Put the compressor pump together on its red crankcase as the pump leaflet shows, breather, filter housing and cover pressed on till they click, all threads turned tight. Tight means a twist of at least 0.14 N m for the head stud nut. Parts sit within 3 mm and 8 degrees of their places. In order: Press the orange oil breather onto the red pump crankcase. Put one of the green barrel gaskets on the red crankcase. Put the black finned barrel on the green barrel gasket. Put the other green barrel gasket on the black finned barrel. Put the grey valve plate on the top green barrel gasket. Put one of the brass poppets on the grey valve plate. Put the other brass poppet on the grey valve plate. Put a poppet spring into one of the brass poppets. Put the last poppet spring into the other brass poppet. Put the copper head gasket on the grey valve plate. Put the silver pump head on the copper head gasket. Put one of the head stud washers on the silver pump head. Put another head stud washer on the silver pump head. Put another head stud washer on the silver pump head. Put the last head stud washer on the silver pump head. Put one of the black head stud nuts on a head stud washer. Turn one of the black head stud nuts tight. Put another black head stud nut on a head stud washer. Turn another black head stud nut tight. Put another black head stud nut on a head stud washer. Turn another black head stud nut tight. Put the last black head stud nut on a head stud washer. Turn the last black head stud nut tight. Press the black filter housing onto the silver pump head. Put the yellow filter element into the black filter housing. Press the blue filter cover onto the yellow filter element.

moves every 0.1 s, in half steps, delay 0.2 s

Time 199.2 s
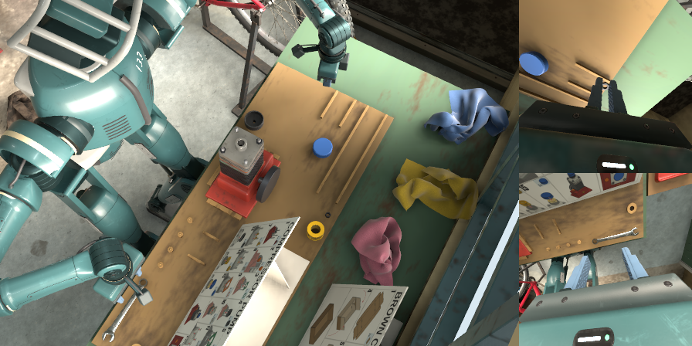C566 R428872348500600501449501414058e356827328 L542895491501600499508501600012e499834552

L444428449499408502500
L442436449499408502500
L443444447499408502500
L444450445499408502500
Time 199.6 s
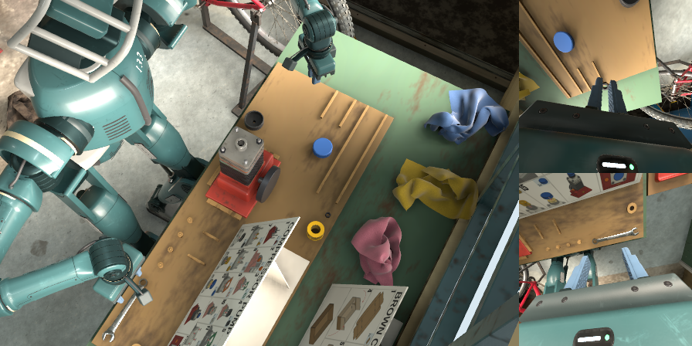C566 R428872348500600501449501414058e356828328 L531878481501600499446501584012e501830549

L440454442499408502500
Re498500499 L439458439499408502500e531480453
L434462436499406502500
L431466433499408502500
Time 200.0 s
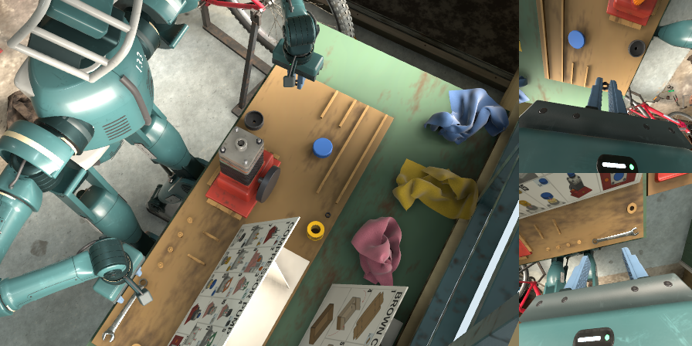C566 R428872348500600501449501414058e356828328 L519868470501600499406501534012e507828541

L426472427499408502500
L422476422499408502500
L417484416498414501500e530470402
L418496418498426501500e522470400
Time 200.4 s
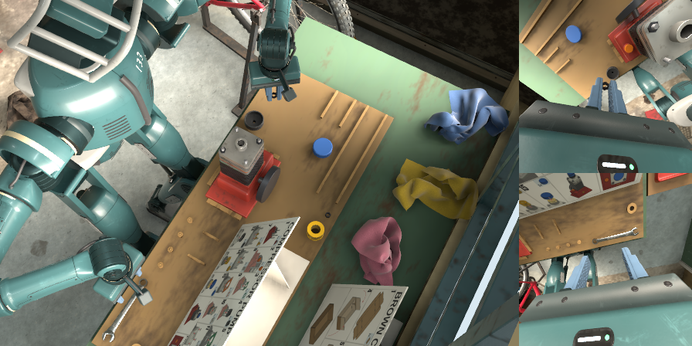C566 R428872348500600501449501414058e356828328 L504861456501600500405501469012e515823525

L435508438499446502500
L460514460499466502500
L483512480
hold
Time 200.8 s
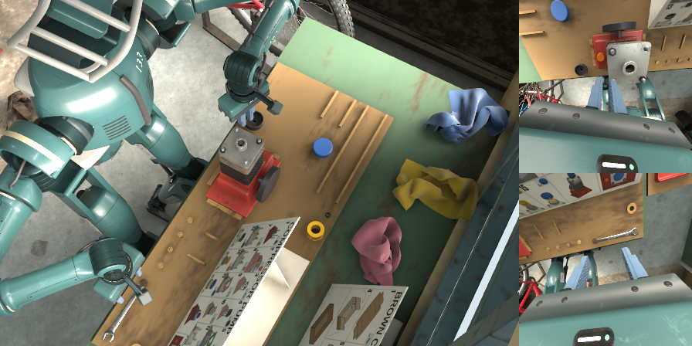C566 R428872348500600501449501414058e356828328 L489861441501600500429500430012e518819508

hold
hold
L494512506501500502500
L488524511503500503500
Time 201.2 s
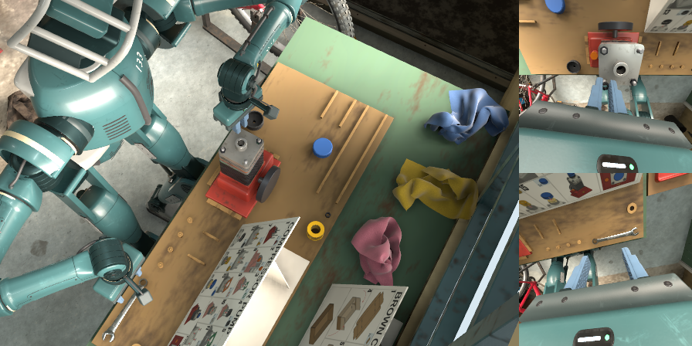C566 R428872348500600501449501414058e356828328 L488862439500600499431499427012e518819507

L491528510
L497522503502500501500
L500514500
hold
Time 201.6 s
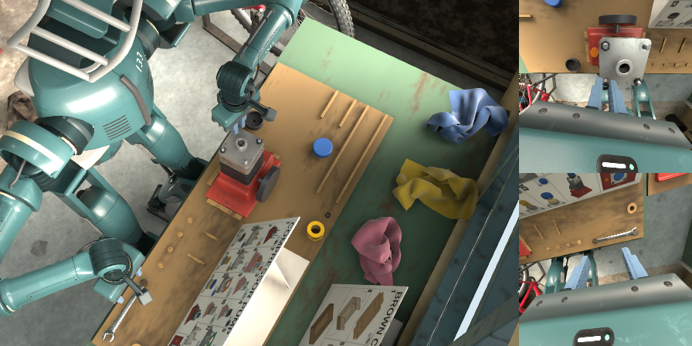C566 R428872348500600501449501414058e356828328 L487867441499600501431500427012e518822508

hold
hold
L500506500499500498500
L500512500497502497500
L500510500499504498500
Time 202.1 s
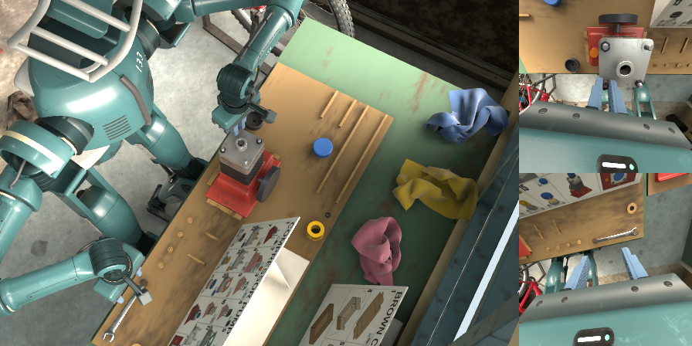C566 R428872348500600501449501414058e356828328 L487868441499600501431500427012e518822508

L499506502500514500500
L498506501500552500500
L496506499500590500500
L496506501502612501500
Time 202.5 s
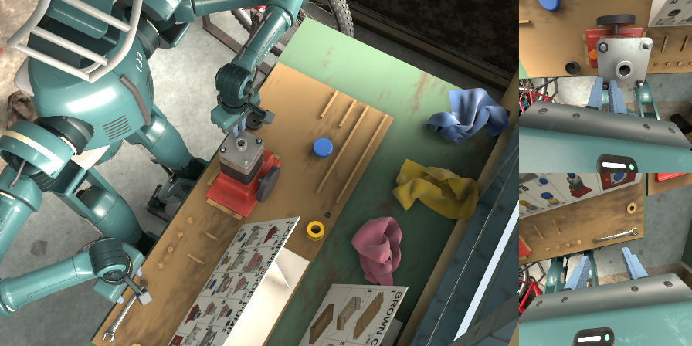C566 R428872348500600501449501414058e356827328 L487868441500600499421500439012e518823508

L496506501502616501500e501508496
L496506501502616501500
L495506503502616501500
L495506503500616500500
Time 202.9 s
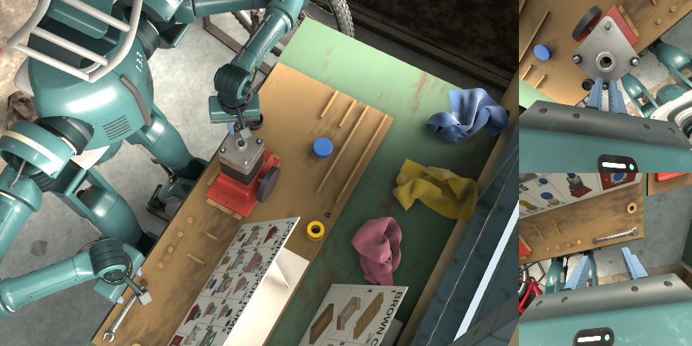C566 R428872348500600501449501414058e356828328 L486868441500600500401500514012e519825507

L495506503500618500500
L496506505502618501500
L496506505502618501500e500508500
L496506505502616501500
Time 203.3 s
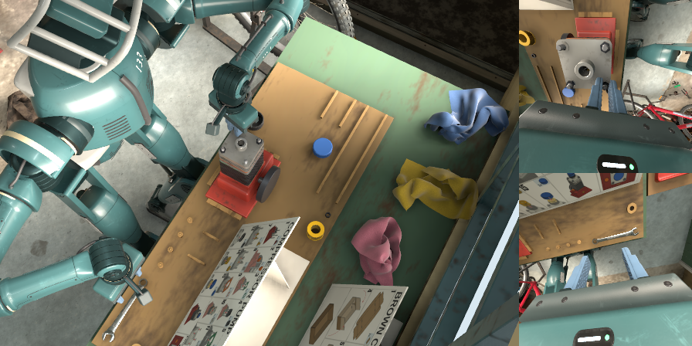C566 R428872348500600501449501414058e356828328 L485868441500600499443501582012e519828507

L498506506502616501500
L498504506502618501500
L498504506502618501500
L501504504502616501500
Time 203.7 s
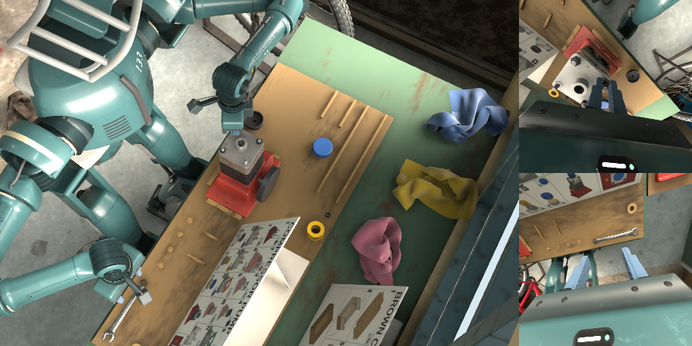C566 R428872348500600501449501414058e356827328 L485868442500600500522500598012e519829507

L501504504500618500500e500492508
L501504504500616500500e498480512
L501504504502616501500
L501504502502618501500
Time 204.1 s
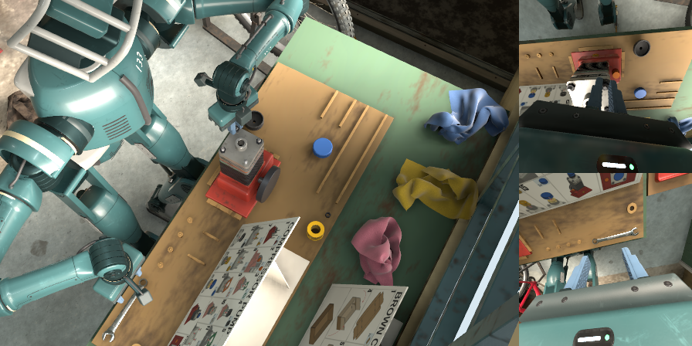C566 R428872348500600501449501414058e356827328 L486868442501600499586500551012e518828508

L501504502502610501510
L501504502502568501509
L500504500502514501500
L498500499500452500500e501488498
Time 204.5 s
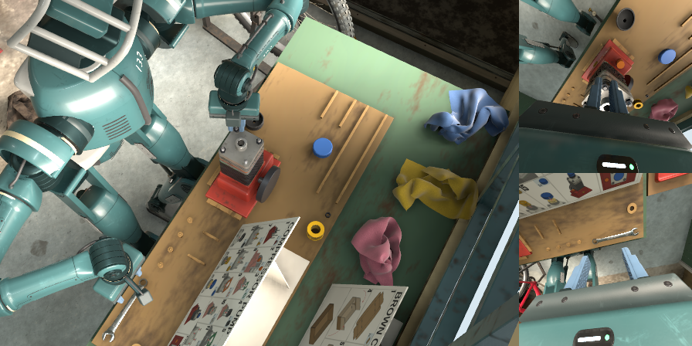C566 R428872348500600501449501414058e356827328 L486869443500600500599500483022e518830508

L498500499500406500500
L498500499500384500500
L497500497500380500500
L497500497500378500500
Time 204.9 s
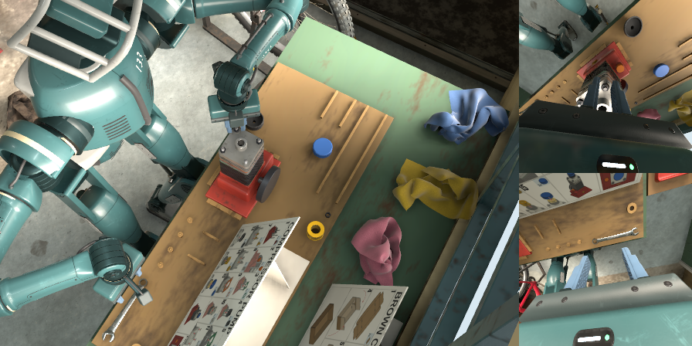C566 R428872348500600501449501414058e356828328 L486869443500600500593500536021e518828508

L499500498500378500500e500488500
L501500498500378500500
L501500498500378500500
L501500498500380500500e499486502
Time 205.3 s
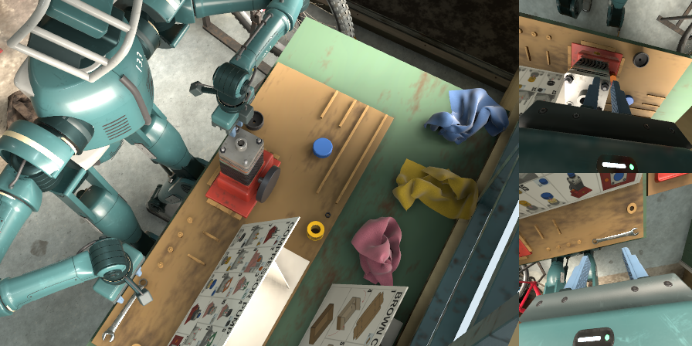C566 R428872348500600501449501414058e356827328 L485869442500600500532500595021e518826508

L501500496500380500500
L501498496500378500500
L501500498500378500500
L502500501500380500500e499486504
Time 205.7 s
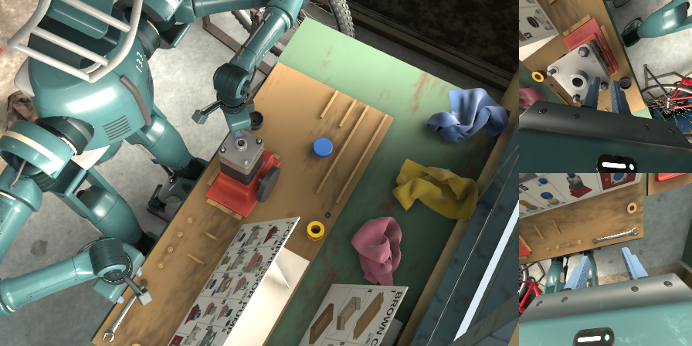C566 R428872348500600501449501414058e356828328 L485869441500600500449500586021e518824508

L502500501500378500500
L502500501500378500500
L502500501500378500500
L502500501500378500500e498482506
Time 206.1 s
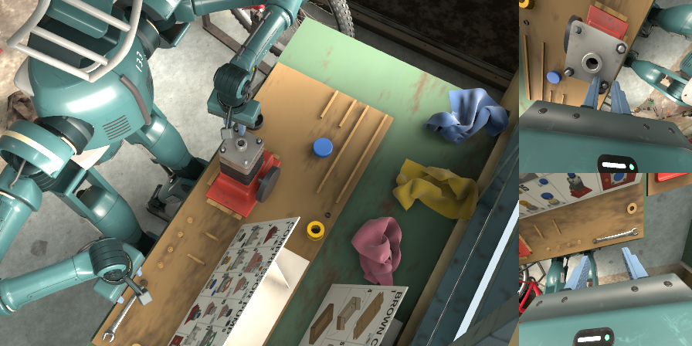C566 R428872348500600501449501414058e356827328 L486869441500600500401500517021e518822508

L502500501500380500500
L500500500500380500500
L499500502500378500500
L499500502500378500500
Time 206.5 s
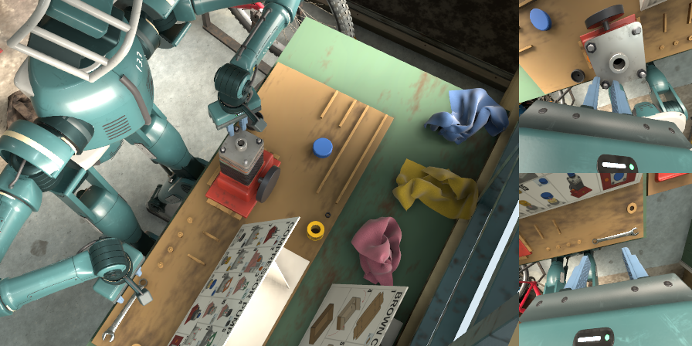C566 R428872348500600501449501414058e356827328 L486869441500600500423500436021e518819509

L499500502500378500500e497484503
L500500500500378500500
L500500500500388500479
L500500500498432499500
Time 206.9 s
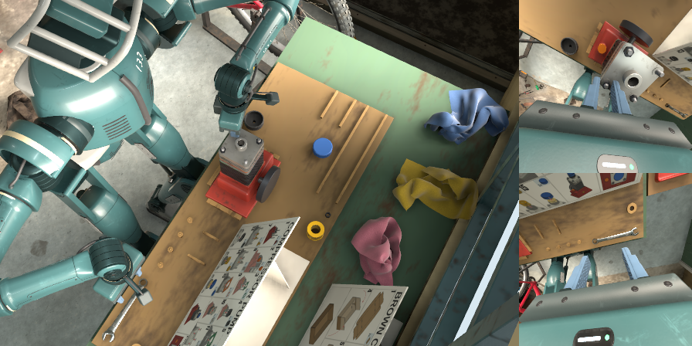C566 R428872348500600501449501414058e356828328 L486869442500600500500500400021e517816509

hold
L499500502500500500500
hold
hold
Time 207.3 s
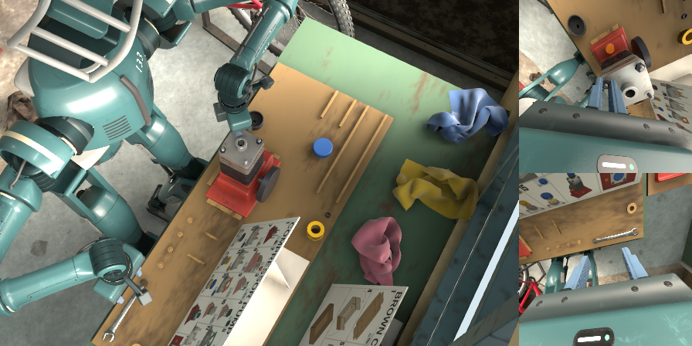C566 R428872348500600501449501414058e356828328 L486869441500600500530500404012e517815510

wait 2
L499500502500550500500
L499500502500598500500
L499500502500622500500e501508498
L499500502500622500500
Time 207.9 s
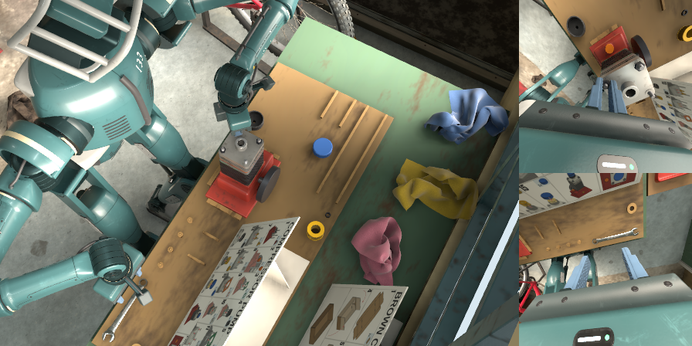C566 R428872348500600501449501414058e356828328 L486869441500600500508500400012e517817510

L499500502500622500500
L499500502500622500500
L499500502500622500500
L499500502501624498500
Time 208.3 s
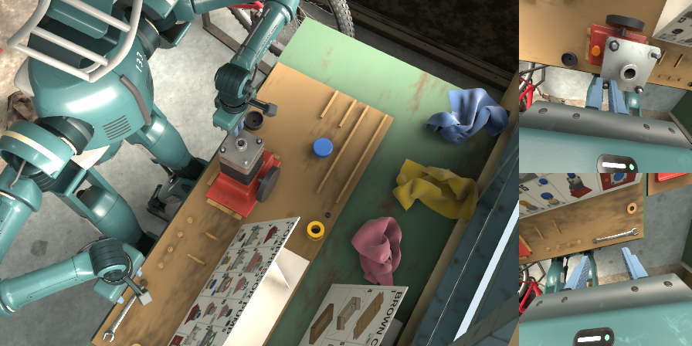C566 R428872348500600501449501414058e356827328 L486869441500600499430499429012e518819509

L499500502501624498500e501506498
L499500502500624500500
L499500502502624501500
L499500502502622499500
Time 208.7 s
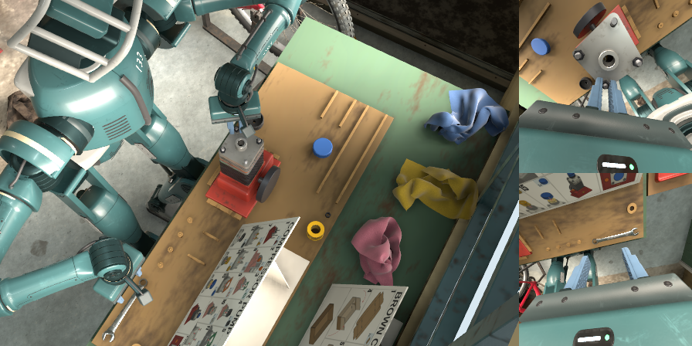C566 R428872348500600501449501414058e356828328 L486869441500600499400500508012e518822509

L499500502500622500500
L499500502500622500500e501506502
L499498502500622500500
L499498502500622500500
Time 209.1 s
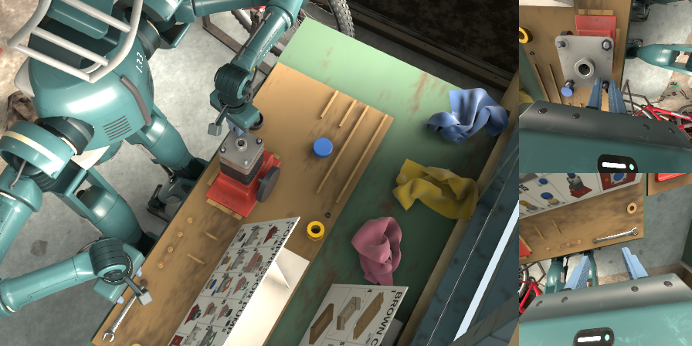C566 R428872348500600501449501414058e356828328 L486869441500600500442500582012e518824509

L499498502500620500500
L499498502500620500500
L499498502500622500500
L499498502500622500500e500504500
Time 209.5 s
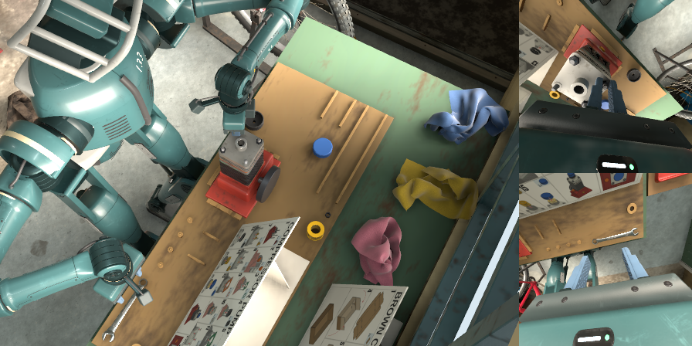C566 R428872348500600501449501414058e356827328 L486869441500600500525500597012e518827508

L499498502500622500500
L499498502500620500500
L499498502500620500500
L499498502500614500510
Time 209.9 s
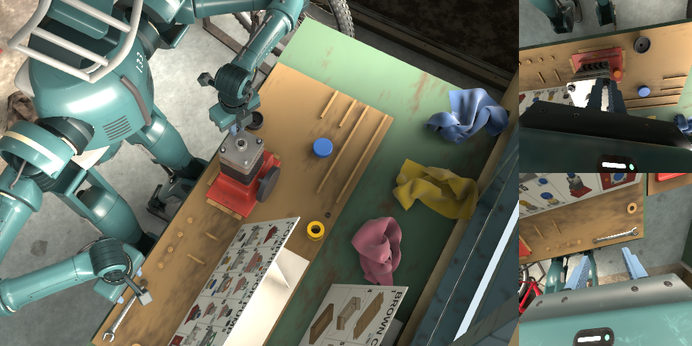C566 R428872348500600501449501414058e356828328 L486869442500600500590500543012e519828508

L499498502500570500509
L498498501500514500500e500496500
L500500500500450500500
L501500498500406500500
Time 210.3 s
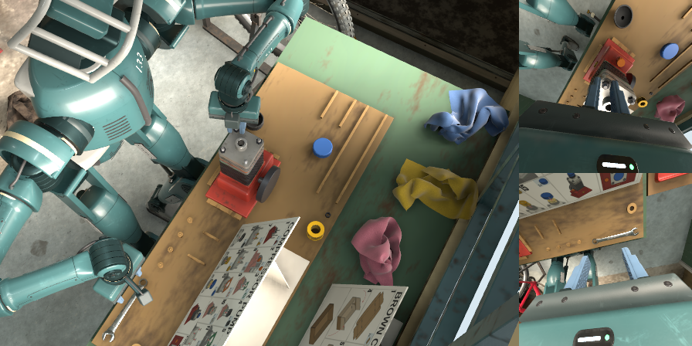C566 R428872348500600501449501414058e356828328 L486869442500600500598500482021e519830507

L500500500500382500500e499490504
L500500500500380500500
L500500500500380500500
L500500500500378500500e499488502
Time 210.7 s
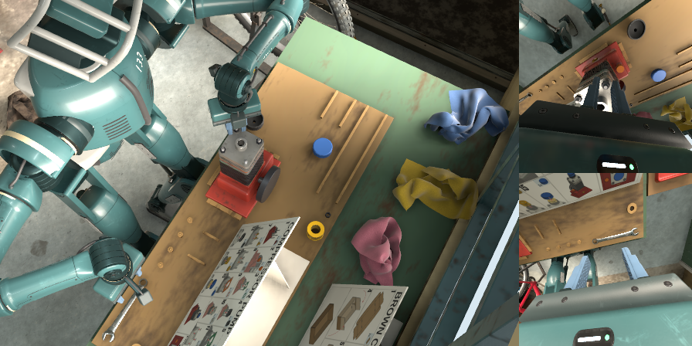C566 R428872348500600501449501414058e356828328 L486869442500600500589500546021e519828508

L500500500500378500500
L500500500500378500500
L500500500500378500500e498488499
L500500500500380500500
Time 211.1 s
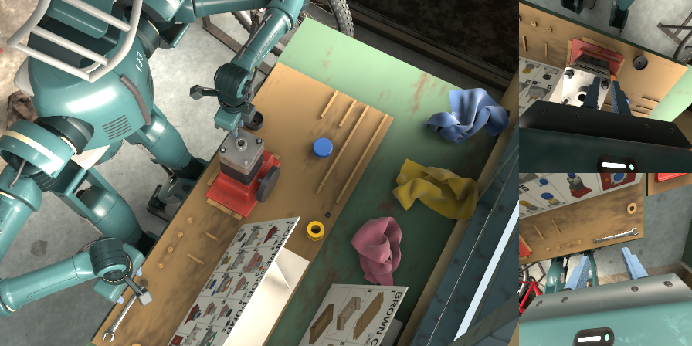C566 R428872348500600501449501414058e356827328 L486869442500600500522500598021e518826508

L500500500500380500500
L500500500500378500500
L500500500500380500500e498484499
L500500500500380500500
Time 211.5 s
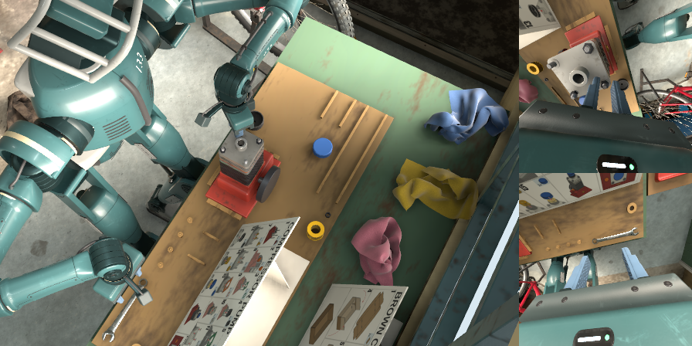C566 R428872348500600501449501414058e356828328 L486869442500600500440500580021e518824509

L500500500500378500500
L500500500500378500500
L500498500500378500500e499484504
L500500500499380502500
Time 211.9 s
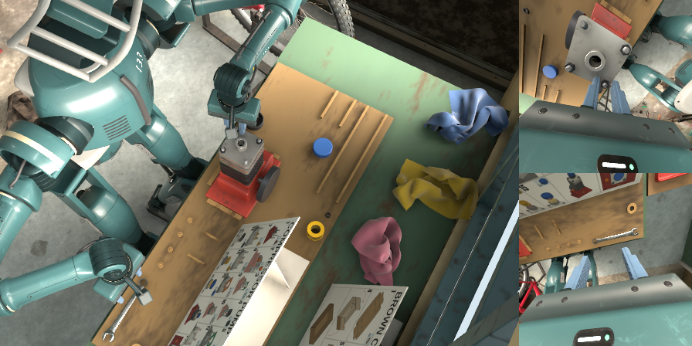C566 R428872348500600501449501414058e356828328 L486869442500600500400500506021e518821509

L502500501500380500500
L500500500500378500500
L500500500500378500500e498482501
L500500500500378500500
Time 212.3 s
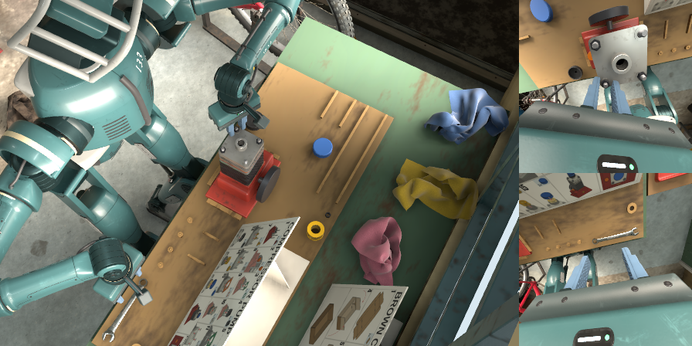C566 R428872348500600501449501414058e356828328 L486869442500600500431500428021e518819509

L500500500500380500500
L500500500500388500479
L500500500500430500500
L500500500500478500500
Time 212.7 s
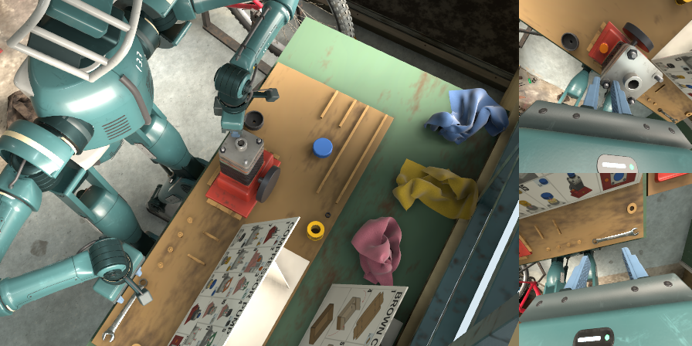C566 R428872348500600501449501414058e356827328 L486869442500600500510500400020e517816509

hold
hold
L499500502500550500500
L499500502500596500500e500504500
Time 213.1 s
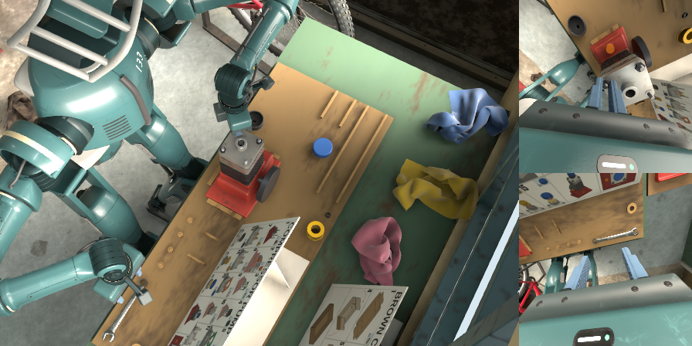C566 R428872348500600501449501414058e356827328 L486869441500600500529500404012e517816509

L499500502500620500500
L499500502500622500500
L499500502500622500500
L499500502500622500500
